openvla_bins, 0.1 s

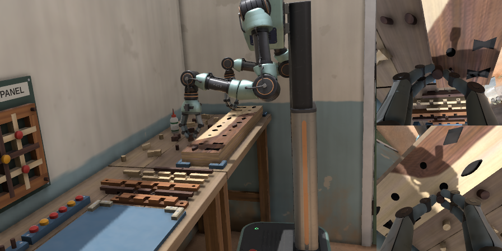R 251 -109 2165, 15 98 14, -84 20 -51, 6, tips 0 -13 146, 12 11 147, -12 10 147. L 15 38 1651, 2 99 13, 86 5 -51, 13, tips 0 14 145, 12 -16 146, -12 -15 147. Base. Camera 534, -9 -97 -23

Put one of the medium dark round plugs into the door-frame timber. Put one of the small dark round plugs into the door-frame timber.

140 127 123 127 128 128 0 128 128 128 128 128 128 128 128 128 133 128 127 128 129 129 0 128 128 128 128 128 128 128 128 128 128 128 128
